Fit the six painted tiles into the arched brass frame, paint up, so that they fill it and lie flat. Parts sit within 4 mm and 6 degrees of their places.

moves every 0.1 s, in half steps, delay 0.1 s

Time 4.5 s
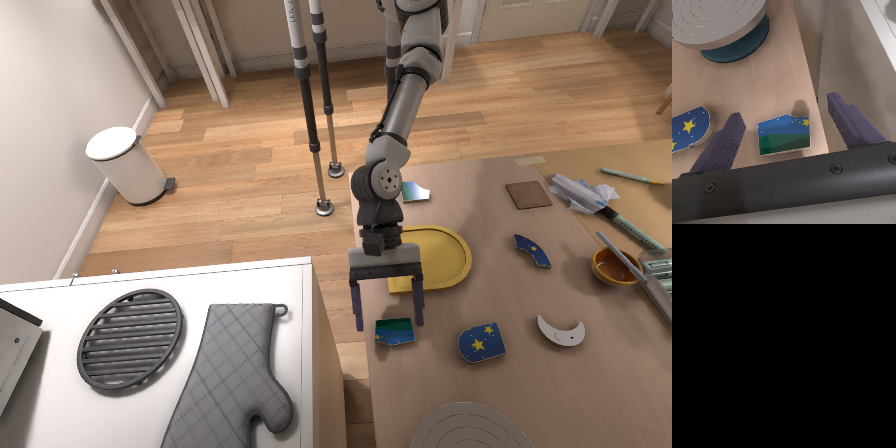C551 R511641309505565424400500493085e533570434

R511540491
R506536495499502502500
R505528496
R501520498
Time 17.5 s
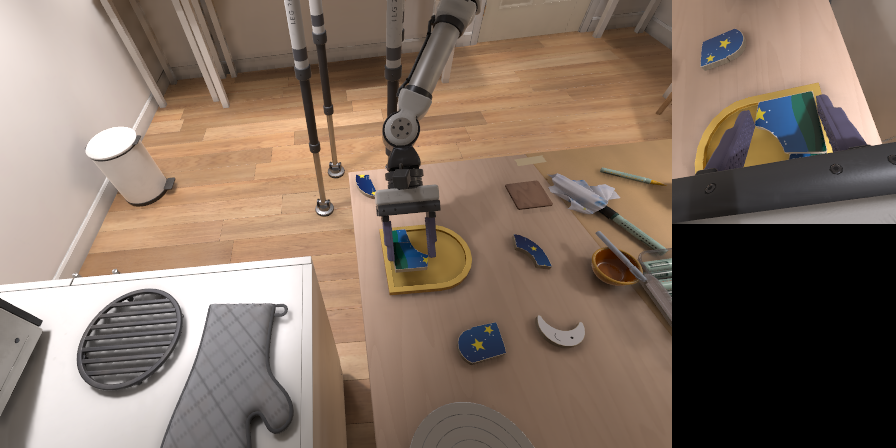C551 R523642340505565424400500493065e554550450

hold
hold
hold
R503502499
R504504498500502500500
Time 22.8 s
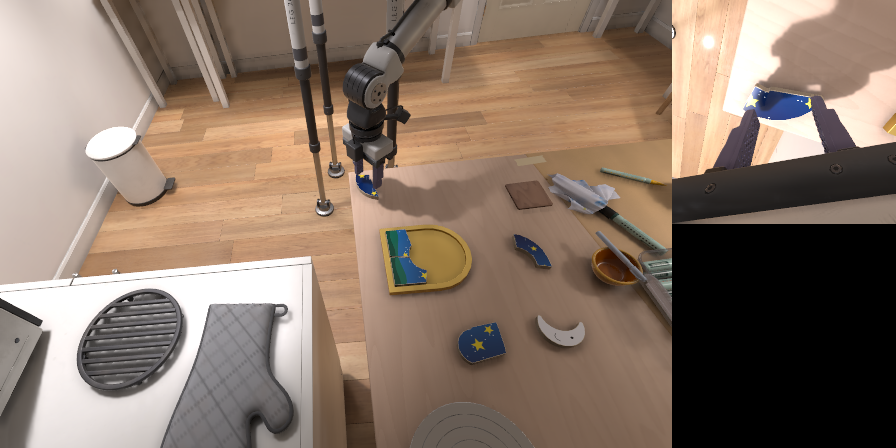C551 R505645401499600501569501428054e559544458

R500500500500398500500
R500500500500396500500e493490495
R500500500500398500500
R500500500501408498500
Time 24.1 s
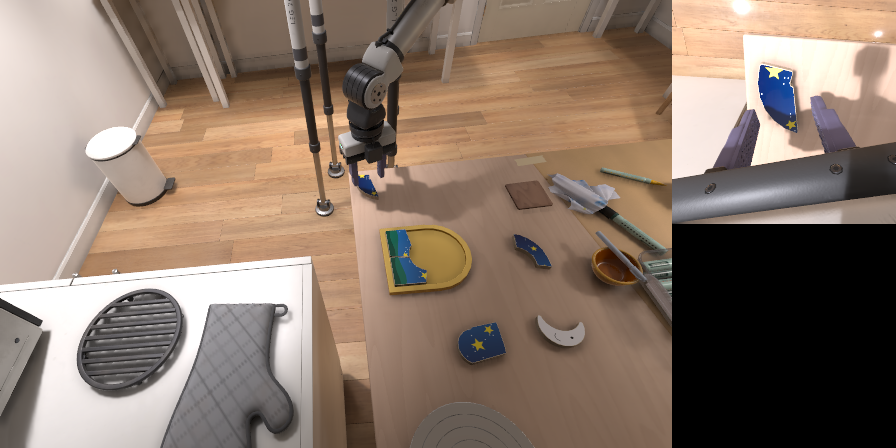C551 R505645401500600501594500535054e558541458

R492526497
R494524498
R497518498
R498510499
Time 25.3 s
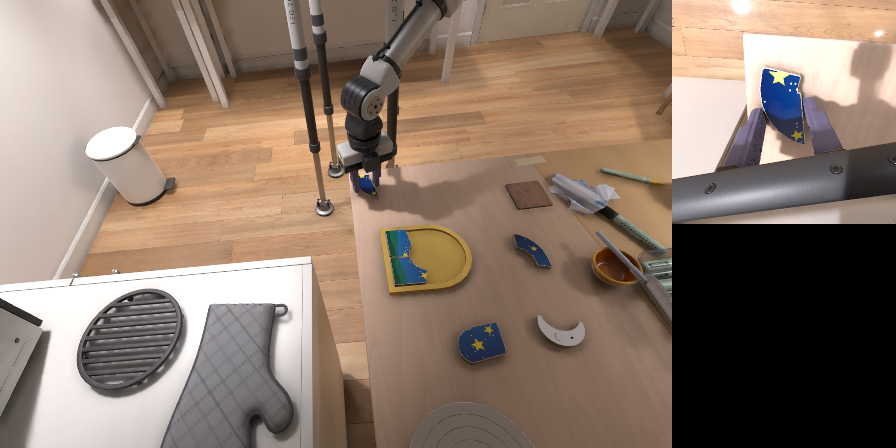C551 R504651400500600501594500535037e557545455

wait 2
R505482496500504500490
R513462487500510500500
R531448465500522500500e504474512
R549450446500532500500e501486506
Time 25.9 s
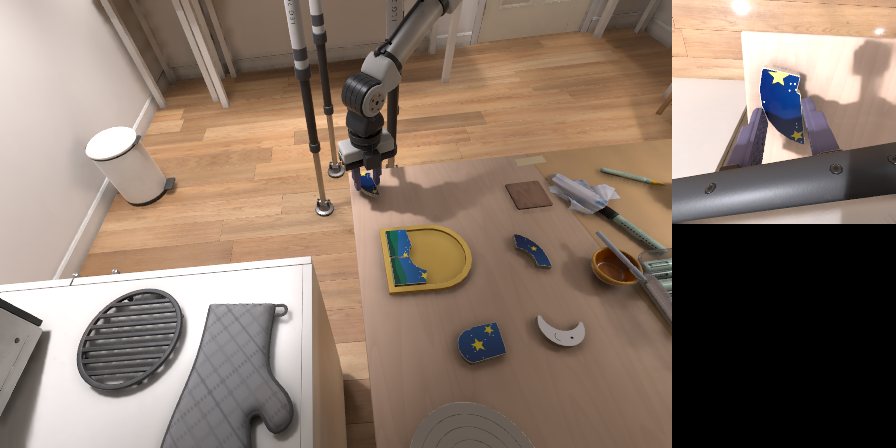C551 R505648399500600501595500532037e558544456

R559460434498538499500e500498500
R562474433498540499500e503512499
R562484431498542499500e498520492
R562490431500542500500e495524487
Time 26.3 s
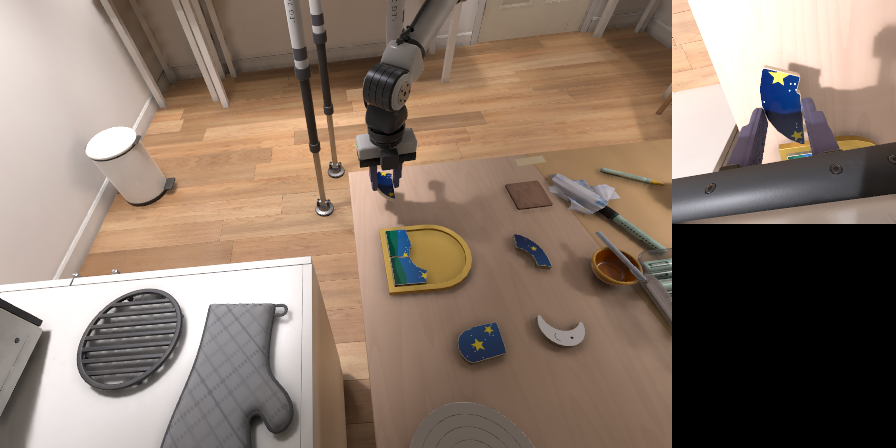C551 R516640387500600500600500508037e558543457

R562496431498542499500e491528482
R561500432498542499500e487532477
R561504432498542499500e484534474
R562508431497542501500e478536468
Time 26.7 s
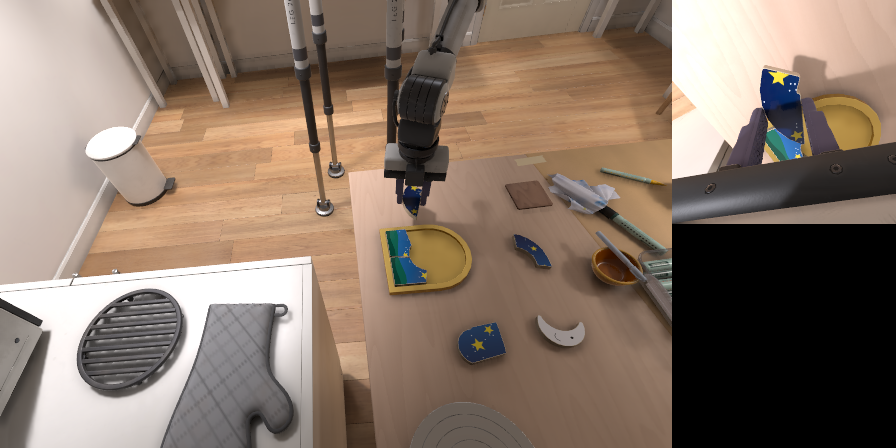C551 R528639374500600500598500478037e556549453

R562516431497542501500
R559520434498540499500
R545526451501532498500
R528528466502526497500
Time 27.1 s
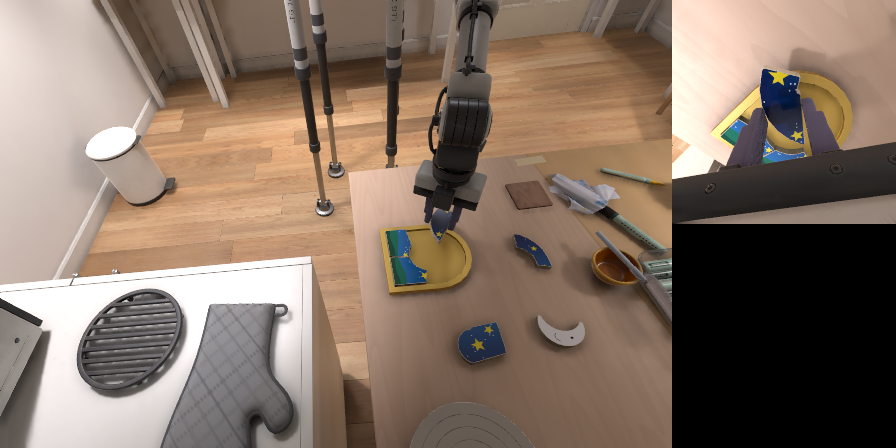C551 R541641361499600500588501452037e551557447

R513522485501542498500
R505508493501566498500e490510493
R503500499500590500500e500504500
R498498499500606500500
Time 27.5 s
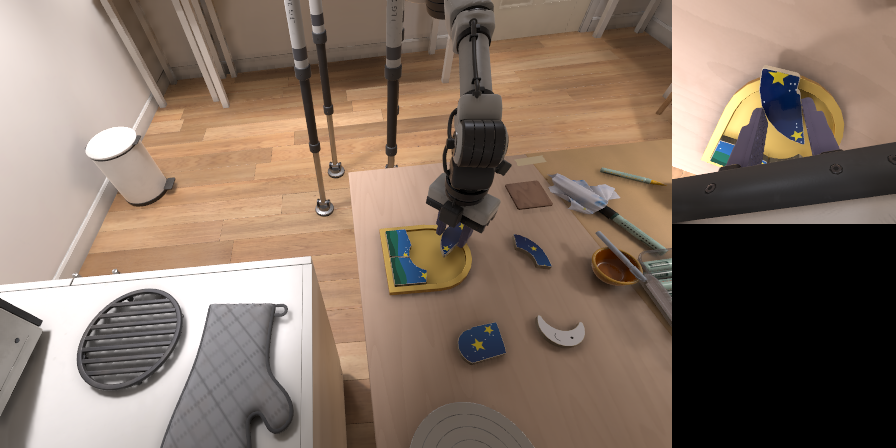C551 R545645356500600501563501423037e546563442

R497502501500616500500e504506505
R498498499500618500500
R502498501500616500500e501502498
R502500501500616500500
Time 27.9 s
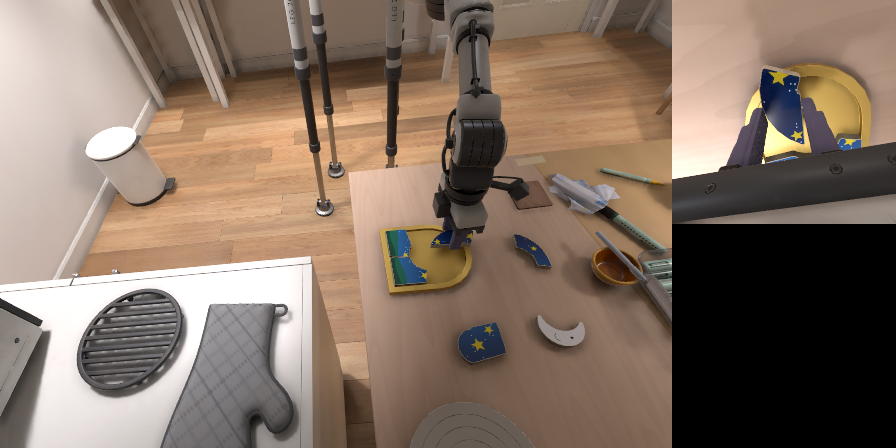C551 R545645356500600501489501401037e547564443

R500500500499616502500e503500502
R500500500500614500500
R501498498500602500500
R500500500500586500500
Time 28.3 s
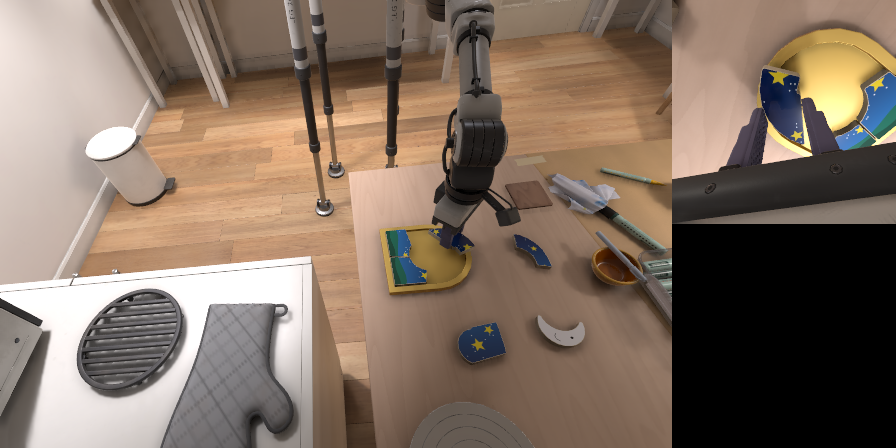C551 R545646356500600501428501431037e547564443

R500500500500552500500e499500497
R500500500500522500500
hold
hold
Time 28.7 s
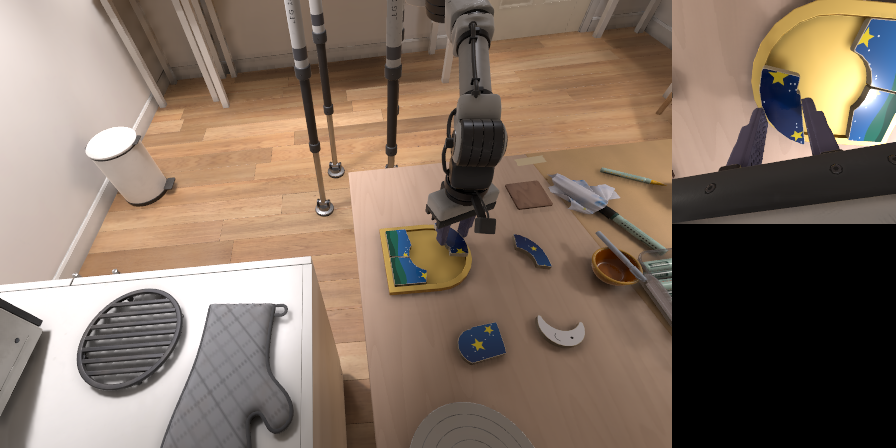C551 R545645356500600501406500465037e547565443

hold
R498504503
R497506505
R498512503
R499512502500502500500
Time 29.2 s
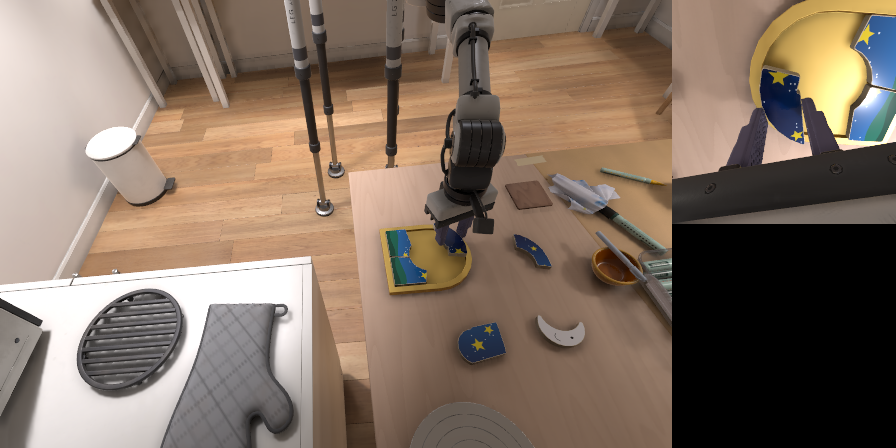C551 R544646357500600501406500465037e547565444

R498516499
R500514500
R502512501
R505508503500498500500
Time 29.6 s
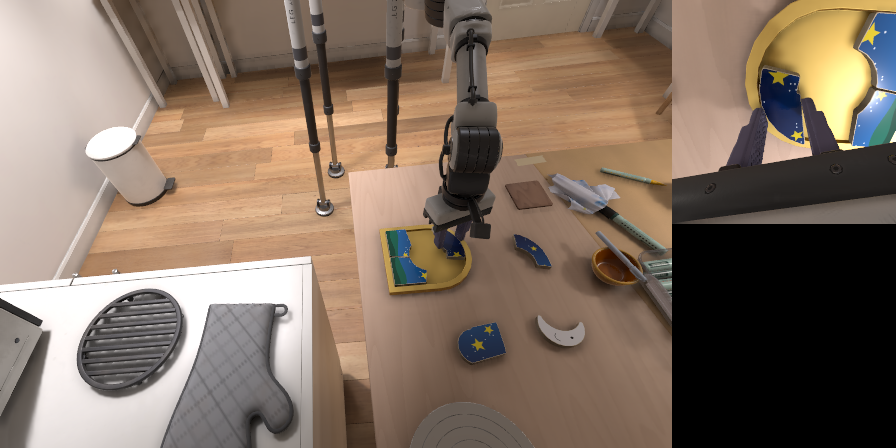C551 R544650357500600501406500466037e547567443

R505506503
hold
hold
R502502501501500498510
R502502501501500498507
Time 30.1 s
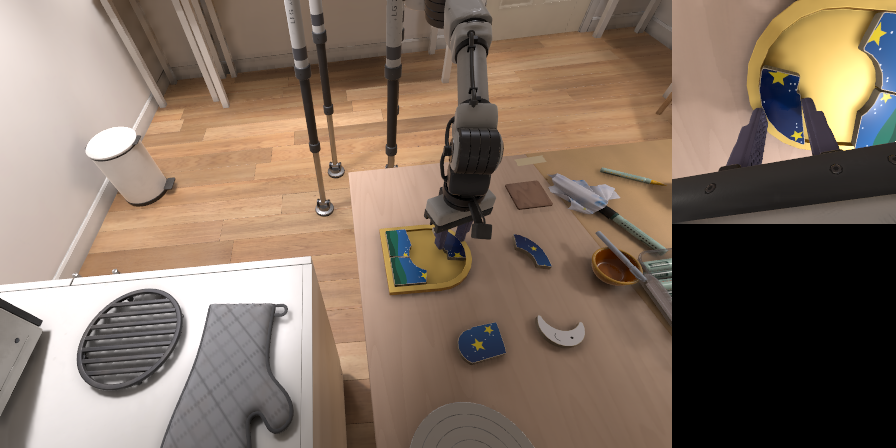C551 R544650357499600501406500465037e547568444

hold
hold
hold
hold
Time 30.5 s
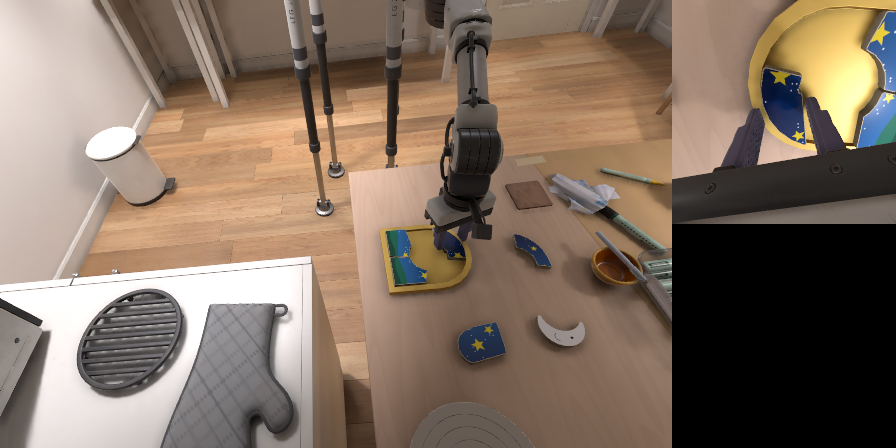C551 R545650357500600501406500465044e547568444

hold
hold
R500476500
R499452502
R500436500e510464507
